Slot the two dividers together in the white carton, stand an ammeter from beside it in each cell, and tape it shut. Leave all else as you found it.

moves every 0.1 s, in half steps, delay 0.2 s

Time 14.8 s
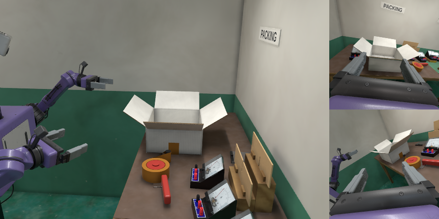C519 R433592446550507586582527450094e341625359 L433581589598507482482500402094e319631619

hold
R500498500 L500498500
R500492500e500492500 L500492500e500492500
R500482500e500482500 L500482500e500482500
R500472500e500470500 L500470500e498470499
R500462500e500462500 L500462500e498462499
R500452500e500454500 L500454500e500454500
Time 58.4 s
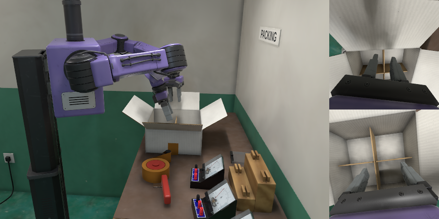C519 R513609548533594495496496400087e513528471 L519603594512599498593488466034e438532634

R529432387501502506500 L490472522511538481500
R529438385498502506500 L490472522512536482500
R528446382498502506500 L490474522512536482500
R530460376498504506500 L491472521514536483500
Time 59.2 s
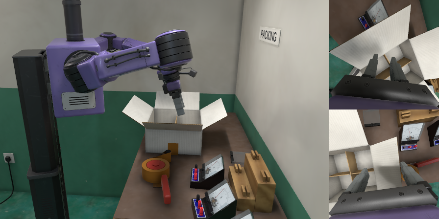C519 R524589506527596496494498400087e508519423 L515593602535594502563478425034e421531640

R528504367 L490472522518534483500
R526510368501502506500 L490472522521534483500
R524516367501504506500 L490472522521534483500
R523518369500504507500 L488474521523532484500
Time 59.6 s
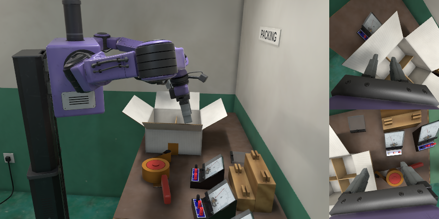C519 R529589483523597497493499400087e495525401 L514588606545589503542482411034e412532641

R523520369498502506500 L490472522523532484500
R521522367498502506500 L490472522524532482500
R519522366498502506500 L491474521523530484500
R519520366500504507500 L493482514517520489500
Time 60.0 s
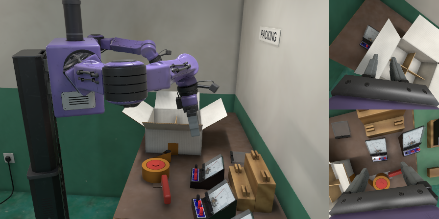C519 R533592460520598498492499400087e478536387 L512583610556583505522492403034e403535641

R517522367
R518522365500502507500
R518522365500502507500
R515522366
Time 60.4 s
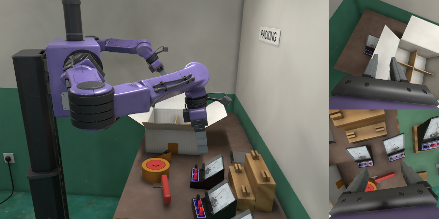C519 R537595436517599498490500400087e463546382 L510580612561579506510500400034e399536641

R513522365499504504500
R512522364498504506500
R512520364500502507500e476500496
R511520365500502507500
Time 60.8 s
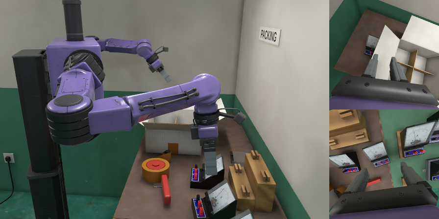C519 R539599413513599499489500401087e455550380 L511580612561579506510500400034e399536641

R509520364
R509520364499502504500
R508518366499502504500
R508520366498502506500
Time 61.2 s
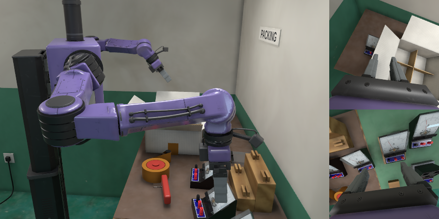C519 R541602389509600499488501401087e453550380 L511580612561579506510500400034e399536641

R508522366498504506500
R507530367498504506500
R506542376499502504500
R503570406499500504500
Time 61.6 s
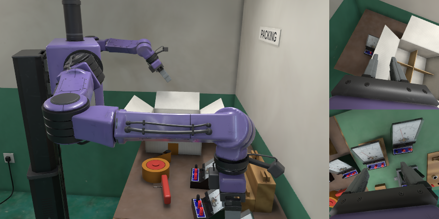C519 R543606365506600500486501401087e459547381 L511580612561579506510500400034e399536641

R502590436
R501572467497502501500
R501536484
hold
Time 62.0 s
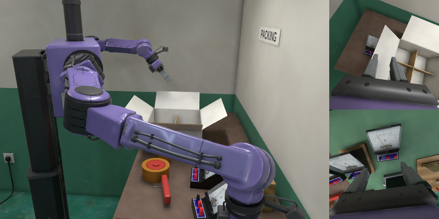C519 R544619350503600501486501401087e468544383 L511580612561579506510500401034e399536641

hold
hold
R499532497
R498564496
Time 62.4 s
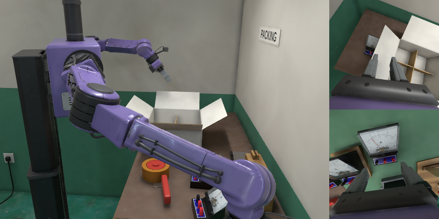C519 R544621349503600500485500401087e469544383 L511580612561579506510500401034e399536641

R496584495498500499500
R498580496
R499566497
R501550498
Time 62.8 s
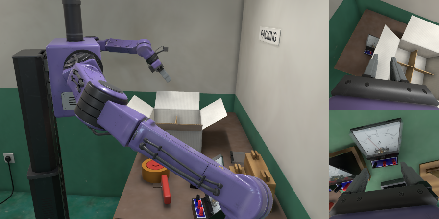C519 R543632348503600499485500401087e476542386 L511580612561579506510500401034e399536641

R500528500
hold
R500502500
R500502500500500500460
